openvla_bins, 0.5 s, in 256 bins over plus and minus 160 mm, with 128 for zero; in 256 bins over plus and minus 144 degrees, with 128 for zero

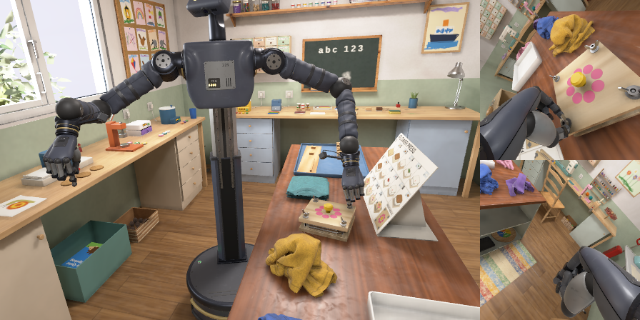R -486 65 878, 4 94 34, 6 33 -94, 0, tips 21 44 80, 17 48 125, 6 43 74, -10 40 66, -22 39 60. L 414 162 1134, 20 94 29, 32 -34 88, 6, tips 16 -32 124, 15 -61 125, 7 -44 74, -10 -40 65, -21 -39 59. Base. Camera 629, -5 -94 -34

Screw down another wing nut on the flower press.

128 128 128 128 128 128 0 128 128 128 128 128 128 128 128 128 128 128 128 128 128 128 129 127 128 128 143 132 2 127 129 128 128 127 128 128 128 126 128 128 126 128 128 126 128 128 128
